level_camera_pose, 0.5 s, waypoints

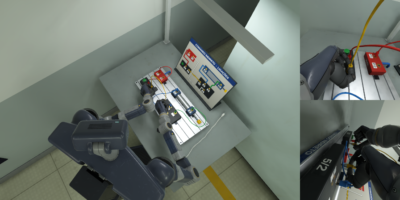R 48 1307 527, 49 49 72, -79 -12 61, 0, tips 16 35 106, 19 57 109, 7 45 62, -10 43 56, -22 42 51. L -43 1310 648, 46 70 55, 76 2 -65, 2, tips 18 -34 107, 19 -57 107, 6 -45 63, -10 -43 56, -22 -42 51. Base. Camera 1382, -4 92 38, 100 4 0
R512827382549549572421488561000t500500500i500500500m500500500r500500500l500500500 L489827412546570555576502435002t500500500i500500500m500500500r500500500l500500500 B500500500

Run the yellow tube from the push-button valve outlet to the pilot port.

R513830382549549572421489561000t504521487i504480486m500500501l501499501 L489830412546570555576502435001t501478486i504519487m500500501
